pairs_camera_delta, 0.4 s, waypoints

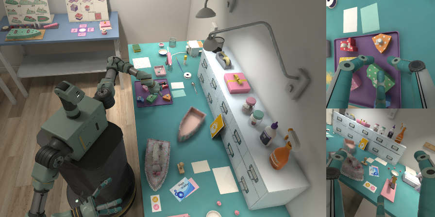R -214 396 1007, 87 -30 39, 46 75 -47, 142, tips 0 -82 147, 71 41 147, -71 41 147. L -26 -117 1683, 36 33 87, 57 67 -49, 32, tips 0 24 147, 21 -12 147, -21 -12 147. Base. Camera 1304, 3 -65 -76

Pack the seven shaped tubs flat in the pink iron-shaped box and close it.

R: position x=+0 y=+0 z=+0 rotation rx=+0.0 ry=+0.0 rz=+0.0 | L: position x=+54 y=-3 z=+33 rotation rx=-16.5 ry=-16.2 rz=+13.1 grip=+1 thumb thumb_x=+0 thumb_y=+0 thumb_z=+0 index index_x=+0 index_y=+0 index_z=+0 middle middle_x=+0 middle_y=+0 middle_z=+0 | base forward=+0 left=+0 turn_left=+0.0
